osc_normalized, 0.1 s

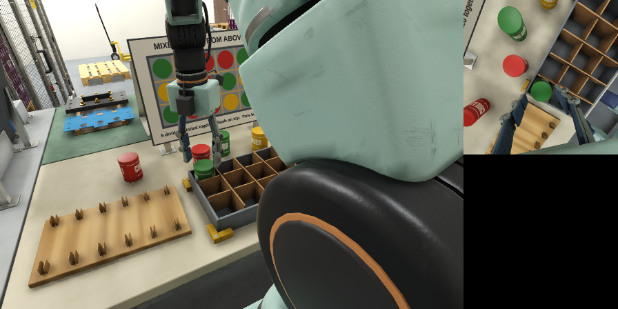R 498 -38 103, 0 -1 -100, -70 -71 1, 68. Base. Camera -16 109 436, 78 -34 -53, -42 -91 -4

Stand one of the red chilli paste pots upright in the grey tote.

[0.077, 0.097, 0.049, 0.000, 0.000, 0.000, 0.02, 0.000, 0.000, 0.000]
